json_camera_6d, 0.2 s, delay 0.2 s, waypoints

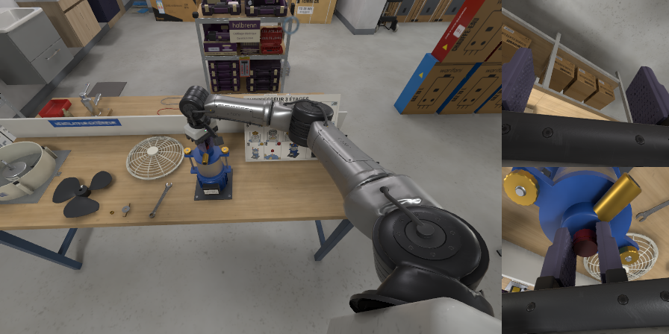R -160 -78 753, 0 62 79, -63 61 -48, 24. L -462 171 138, 0 59 81, 88 -38 28, 94. Base. Head -62 52. Camera 803, 0 -61 -79
{"right": {"position": [-0.160, -0.078, 0.753], "rotation": [0.777, 0.497, -0.388, -0.630, 0.612, -0.478], "gripper": 0.024}, "left": {"position": [-0.462, 0.171, 0.138], "rotation": [-0.476, -0.710, 0.519, 0.879, -0.384, 0.282], "gripper": 0.094}, "base": [0.000, 0.000, 0.000], "head": [-1.086, 0.912]}

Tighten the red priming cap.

{"right": {"position": [-0.160, -0.078, 0.753], "rotation": [0.529, 0.669, -0.522, -0.849, 0.416, -0.327], "gripper": 0.000}, "left": {"position": [-0.462, 0.170, 0.138], "rotation": [-0.477, -0.710, 0.518, 0.879, -0.384, 0.282], "gripper": 0.094}, "base": [0.000, 0.000, 0.000], "head": [-1.083, 0.912]}
